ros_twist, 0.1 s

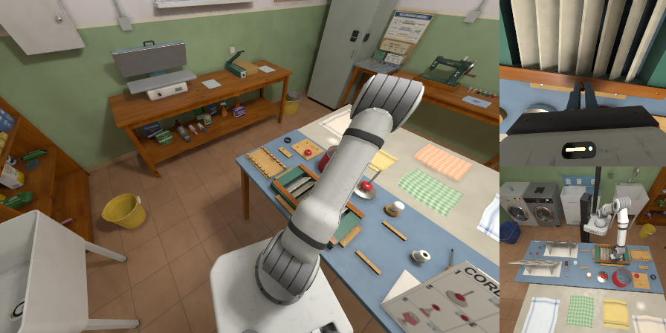R 336 -417 77, 0 -1 -100, 86 51 0, 8. Base. Camera -2 125 772, 63 -21 -75, -32 -95 0

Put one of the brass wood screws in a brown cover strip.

twist: {linear: {x: 0.000, y: 0.000, z: 0.000}, angular: {x: 0.00, y: 0.00, z: 0.00}}
gripper: {position: 0.000}
cmd_vel: {linear: {x: 0.000, y: 0.000}, angular: {z: 0.00}}
